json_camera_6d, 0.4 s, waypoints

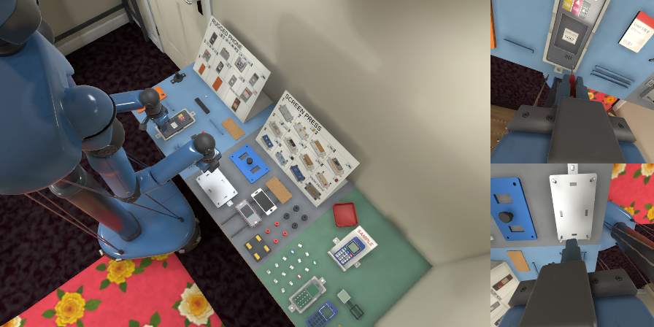R -142 21 1375, 0 41 91, -68 67 -30, 0. L -370 -162 1499, -1 41 91, 76 59 -26, 13. Base. Camera 1407, 0 -40 -92
{"right": {"position": [-0.142, 0.021, 1.375], "rotation": [0.729, 0.626, -0.277, -0.684, 0.666, -0.297], "gripper": 0.000}, "left": {"position": [-0.370, -0.162, 1.499], "rotation": [0.645, -0.696, 0.316, 0.764, 0.592, -0.257], "gripper": 0.013}, "base": [0.000, 0.000, 0.000]}

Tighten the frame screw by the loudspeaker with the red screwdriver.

{"right": {"position": [-0.142, 0.021, 1.375], "rotation": [0.729, 0.626, -0.276, -0.684, 0.666, -0.298], "gripper": 0.000}, "left": {"position": [-0.370, -0.160, 1.502], "rotation": [0.950, -0.283, 0.131, 0.311, 0.873, -0.376], "gripper": 0.000}, "base": [0.000, 0.000, 0.000]}
